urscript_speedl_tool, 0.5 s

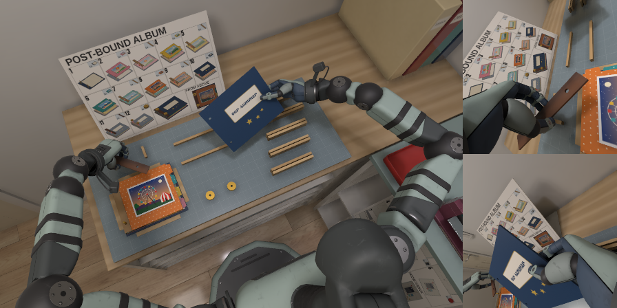R 91 750 466, -91 2 -41, -33 55 77, 0, tips 12 34 104, 17 45 106, 3 44 105, -11 44 102. L -305 836 308, 0 100 1, -29 1 -96, 20, tips 12 -23 104, 20 -55 105, 6 -56 105, -8 -36 48. Base. Camera 952, 1 93 37, 100 -1 0

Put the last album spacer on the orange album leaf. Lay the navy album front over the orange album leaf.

speedl(in_tool([-0.038, -0.050, 0.227, -0.02, -0.01, 0.65]), a=5) # right
rq_move(253) # right
set_thumb([0.000, 0.000, 0.000]) # right
set_index([0.000, 0.000, 0.000]) # right
set_middle([0.000, 0.000, 0.000]) # right
set_ring([0.002, 0.004, 0.000]) # right
speedl(in_tool([0.016, 0.075, -0.014, -0.01, 0.00, 0.70]), a=5) # left
rq_move(237) # left
set_thumb([0.000, 0.000, 0.000]) # left
set_index([0.000, 0.000, 0.000]) # left
set_middle([0.000, 0.000, 0.000]) # left
set_ring([0.000, 0.000, 0.000]) # left
set_base([0.000, 0.000, 0.000])
